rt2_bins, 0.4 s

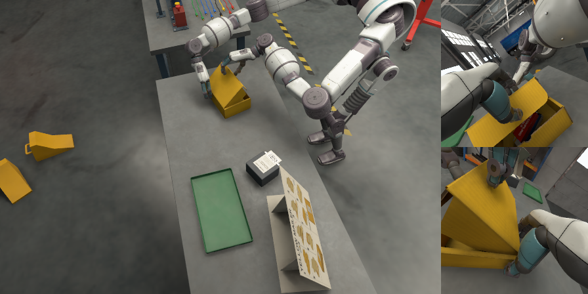R 876 -63 850, -9 7 -99, 8 99 6, 89, tips 19 2 153, 30 112 155, 6 111 155. L 739 -40 969, 43 -1 -90, -90 2 -43, 48, tips 21 -23 153, 34 -92 154, 9 -92 154. Base. Camera 1013 1292 2149, -7 -58 -81, -97 23 -8

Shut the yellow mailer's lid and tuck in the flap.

0 128 129 128 128 128 128 129 128 138 128 127 120 128 128 124 127 128 128 128 128 128 128 155 128 128 128 128 128 128 128 128 128 128 128 128
